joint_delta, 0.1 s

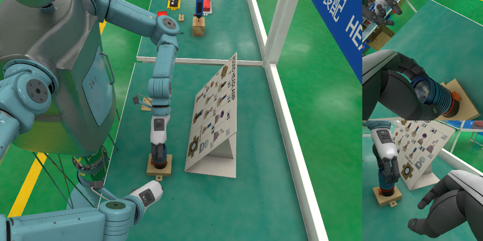R joints 29 97 -58 120 133 -32 -37, 301 -308 183, -27 40 -88, 83 56 0, 12, tips 16 28 124, 15 66 125, 6 43 74. L joints 69 13 -97 103 55 -48 12, 320 -102 109, 0 0 -100, -9 100 0, 47, tips 15 -16 124, 24 -77 125, 7 -78 125. Torso joints 379. Base. Camera 414 -670 904, -2 67 -75, 100 4 1

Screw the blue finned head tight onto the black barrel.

R500500500499501499499499t500500500i500500500m500501500 L549468474405780533136485t501486498i499507499m500507499
